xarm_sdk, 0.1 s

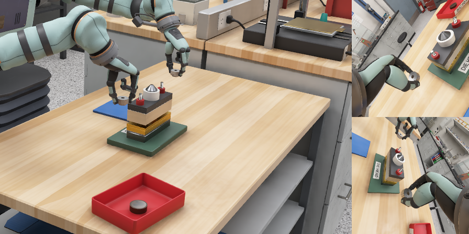R 609 -160 151, 0 0 -100, 63 78 0, 12, tips 13 23 105, 12 56 105, 5 38 53. L 609 116 150, 0 0 -100, -96 28 0, 12, tips 13 -22 104, 13 -56 105, 5 -38 53. Base. Camera 1242 -1230 619, -39 84 -38, 89 45 8
right.set_servo_cartesian([608.9, -159.8, 150.8, 180.0, 0.3, 141.1])
right.set_gripper_position(122)
right.move_thumb(12.8, 22.8, 104.5)
right.move_index(12.5, 56.2, 105.3)
right.move_middle(5.5, 37.7, 52.7)
left.set_servo_cartesian([609.1, 116.4, 150.3, -180.0, -0.1, -106.0])
left.set_gripper_position(124)
left.move_thumb(12.9, -22.4, 104.4)
left.move_index(13.2, -55.7, 105.0)
left.move_middle(5.3, -37.8, 53.0)
base.move(0.0, 0.0, 0.0)

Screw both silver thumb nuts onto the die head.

right.set_servo_cartesian([609.5, -123.4, 173.2, 180.0, 0.2, 146.2])
right.set_gripper_position(0)
right.move_thumb(13.7, 34.8, 101.6)
right.move_index(14.4, 44.6, 102.2)
right.move_middle(5.5, 37.2, 53.4)
left.set_servo_cartesian([609.4, 80.5, 173.4, -180.0, 0.0, -100.8])
left.set_gripper_position(0)
left.move_thumb(13.9, -35.1, 101.3)
left.move_index(14.7, -44.2, 101.6)
left.move_middle(5.3, -37.3, 53.6)
